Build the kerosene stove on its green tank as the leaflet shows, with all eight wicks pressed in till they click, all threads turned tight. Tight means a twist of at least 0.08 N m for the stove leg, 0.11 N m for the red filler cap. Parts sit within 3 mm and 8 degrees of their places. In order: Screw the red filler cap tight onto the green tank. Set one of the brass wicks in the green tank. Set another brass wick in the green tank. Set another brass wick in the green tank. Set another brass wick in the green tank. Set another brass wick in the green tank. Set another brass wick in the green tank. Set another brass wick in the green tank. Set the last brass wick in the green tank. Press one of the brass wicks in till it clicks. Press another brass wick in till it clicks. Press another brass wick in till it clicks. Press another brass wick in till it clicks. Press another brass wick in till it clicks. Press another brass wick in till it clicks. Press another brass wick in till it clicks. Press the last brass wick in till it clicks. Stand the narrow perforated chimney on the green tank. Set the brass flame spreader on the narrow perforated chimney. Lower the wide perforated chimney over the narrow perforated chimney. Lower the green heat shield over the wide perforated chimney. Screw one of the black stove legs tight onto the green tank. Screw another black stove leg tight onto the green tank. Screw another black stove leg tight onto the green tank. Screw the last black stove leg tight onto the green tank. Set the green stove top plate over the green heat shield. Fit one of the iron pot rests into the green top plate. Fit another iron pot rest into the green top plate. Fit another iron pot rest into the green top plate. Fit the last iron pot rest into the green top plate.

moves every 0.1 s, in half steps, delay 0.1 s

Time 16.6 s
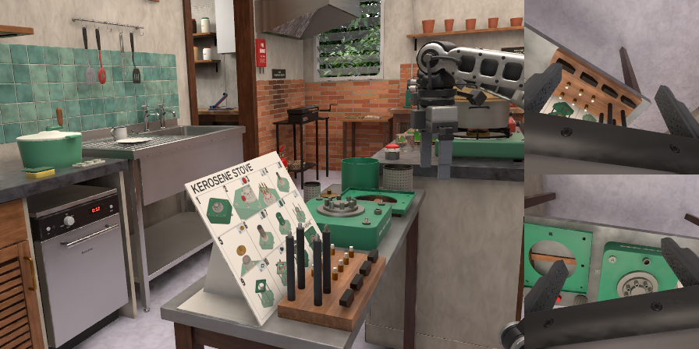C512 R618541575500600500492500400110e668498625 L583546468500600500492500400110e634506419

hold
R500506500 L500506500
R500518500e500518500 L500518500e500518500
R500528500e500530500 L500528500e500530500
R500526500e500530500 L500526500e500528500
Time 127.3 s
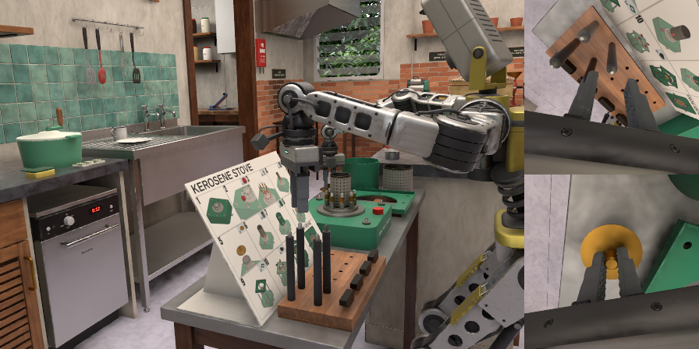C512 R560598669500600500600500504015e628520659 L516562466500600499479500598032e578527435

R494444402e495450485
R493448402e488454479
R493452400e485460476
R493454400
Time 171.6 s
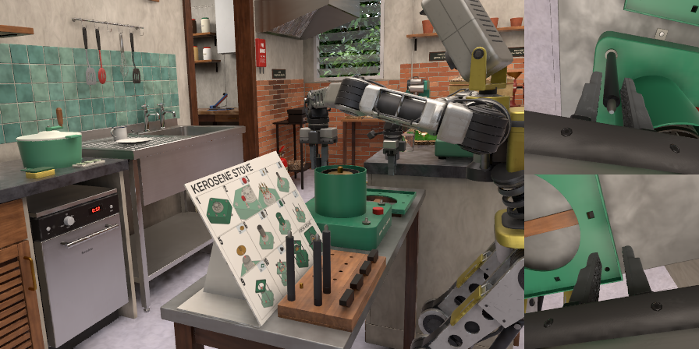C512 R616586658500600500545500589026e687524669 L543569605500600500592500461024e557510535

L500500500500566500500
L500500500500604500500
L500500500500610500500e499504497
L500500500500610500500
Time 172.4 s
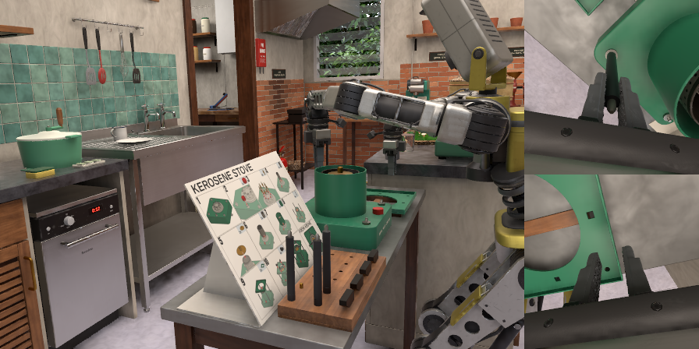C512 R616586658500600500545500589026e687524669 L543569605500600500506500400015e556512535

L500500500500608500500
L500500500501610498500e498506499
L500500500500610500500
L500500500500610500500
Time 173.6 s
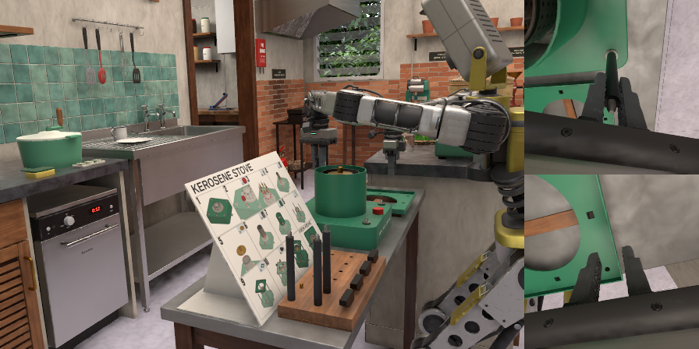C512 R616586658500600500545500589026e687524669 L543569605500600500428500570015e555516534

L500500500500608500500e500502500
L500500500500610500500
L500500500500610500500
L500500500500610500500
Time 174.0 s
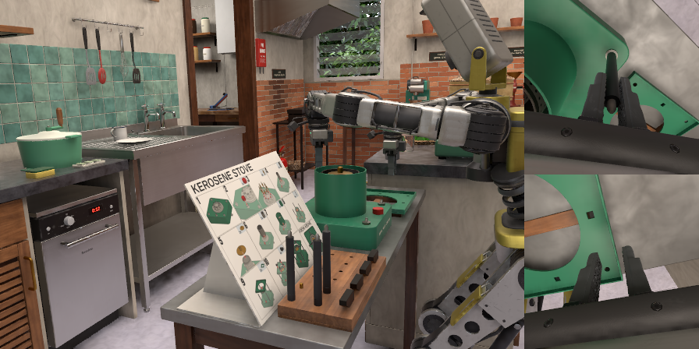C512 R616586658500600500545500589026e687524669 L543569605500600500514500599015e555518534

L500500500500610500500e500500500
L500500500500610500500
L500500500500602500500
L500500500500564500500
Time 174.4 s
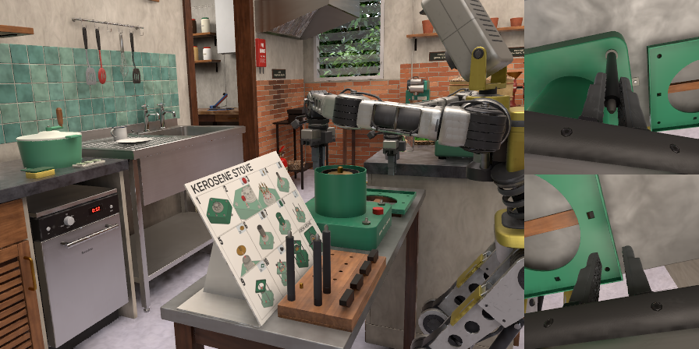C512 R616586658500600500545500589026e687524669 L543569605500600500583500556015e555519534

hold
hold
L500500500500500500500
hold
L500500500500492500510
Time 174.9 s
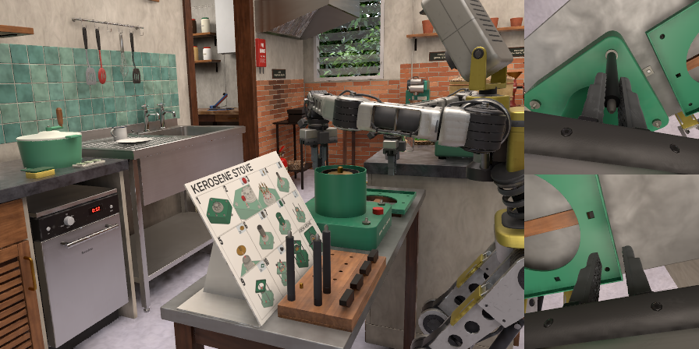C512 R616586658500600500545500589026e687524669 L543569605500600500595500531015e554519535

L500500500500454500509e501492503
L500500500500412500500
L500500500500394500500
L500500500500390500500e501494498
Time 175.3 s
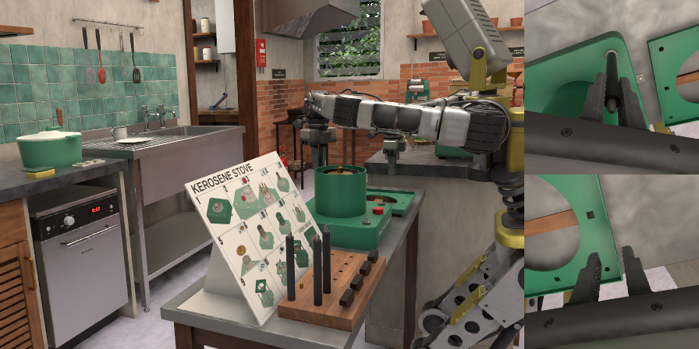C512 R616586658500600500545500589026e687524669 L543569605500600500585500553015e555519534

L500500500500390500500
L500500500500390500500
L500500500500390500500e501494498
L500500500500390500500
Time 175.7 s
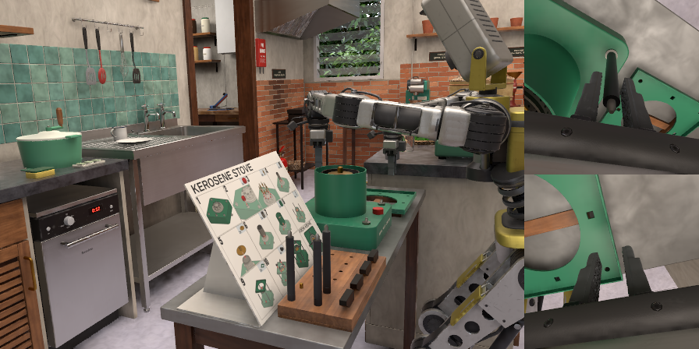C512 R616586658500600500545500589026e687524669 L543569605500600500518500598024e555518534

L500498500500392500500
L500500500500392500500e501494503
L500500500500390500500
L500500500500390500500
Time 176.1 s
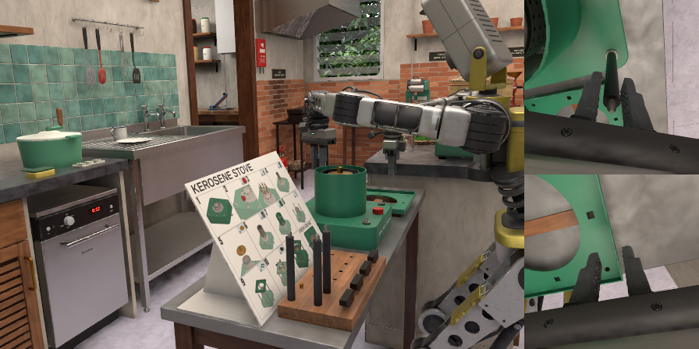C512 R616586658500600500545500589026e687524669 L543569605500600500440500580024e555517534

L500500500500390500500e502492501
L500500500500390500500
L502500501500390500500
L500500500501390498500e502492501
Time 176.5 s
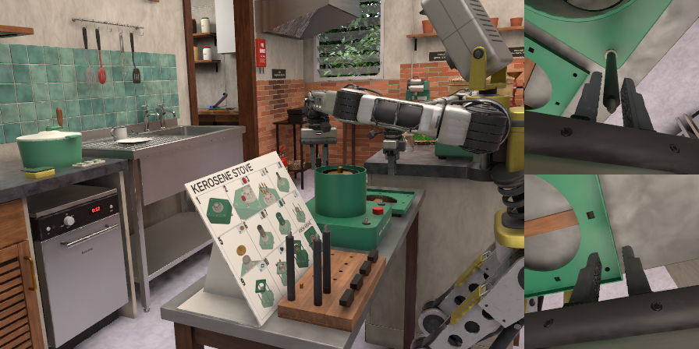C512 R616586658500600500545500589026e687524669 L543569605500600500400500498024e555515534

L500500500501390498500
L500500500500390500500
L500500500500392500500e502492501
L500500500500392500500
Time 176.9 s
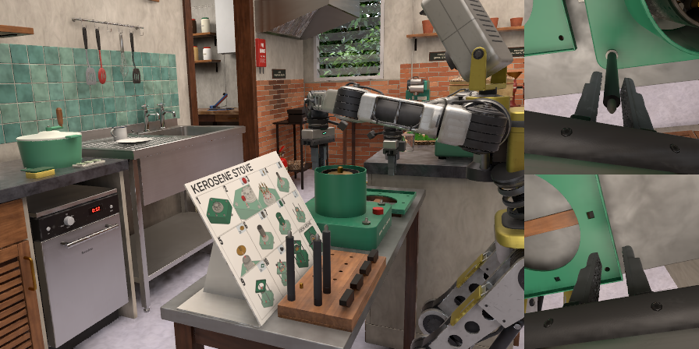C512 R616586658500600500545500589026e687524669 L543569605500600500435500424024e555514534

L500500500500390500500e504488501
L500500500500390500500
L500500500500390500500
L500500500500390500500e503492499
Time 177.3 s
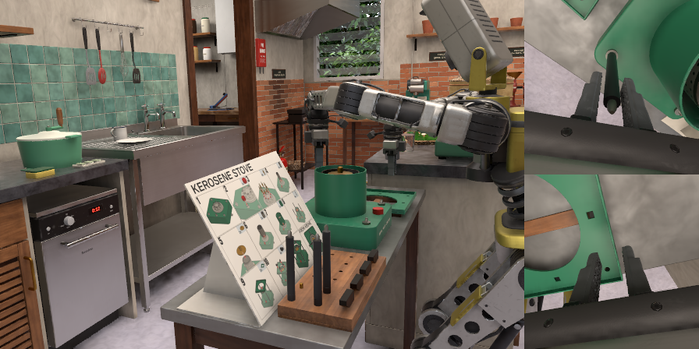C512 R616586658500600500545500589026e687524669 L543569606500600500502500400024e556512535

L500500500500390500500
L500498500500390500500e504488501
L500500500500390500500
L500500500500406500476
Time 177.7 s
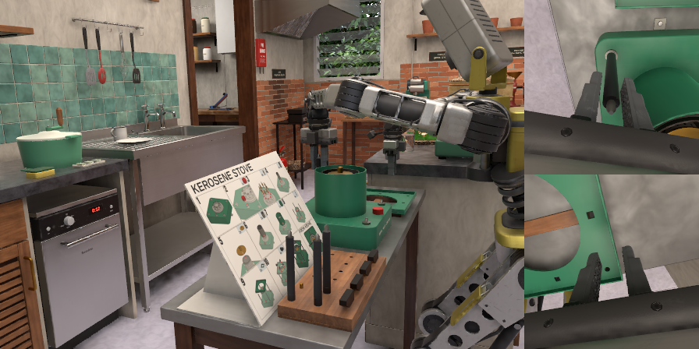C512 R616586658500600500545500589026e687524669 L543569606500600500582500443024e557510535

L500500500500484500500e502496501
L498500499500566500500
L500500500500602500500
L500500500500610500500e497508501
